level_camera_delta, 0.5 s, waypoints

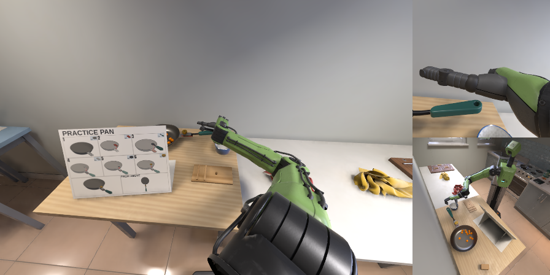R 57 475 649, -18 83 53, 42 -43 80, 60, tips 117 7 64, 24 80 105, 5 84 111, -13 78 106. Base. Head -46 40. Camera 590, 0 64 77, 100 0 0

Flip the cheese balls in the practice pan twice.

R463521545494465453499t500500500i500500500m500500500r500500500 B500500500 E499500
